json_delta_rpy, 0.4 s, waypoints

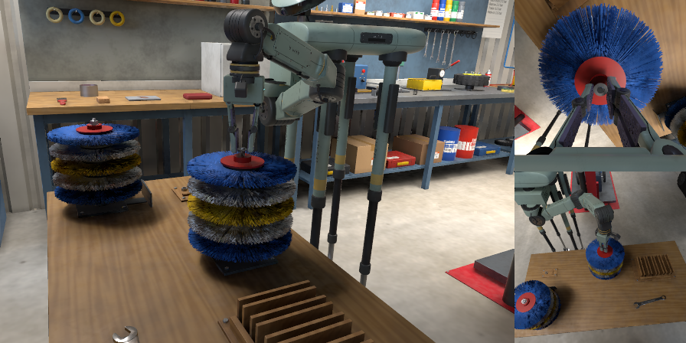R 511 508 284, 0 0 -100, 92 -38 0, 22. Base. Camera 773 1347 502, -32 -90 -31, -95 32 4

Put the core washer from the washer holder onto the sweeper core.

{"arm": {"position": {"x": 0.0, "y": 0.1, "z": -10.8}, "rotation": {"roll": -0.1, "pitch": 0.0, "yaw": -0.1}, "grip": 0.17}, "base": {"forward": -0.1, "left": 0.2, "turn_left": 0.0}}
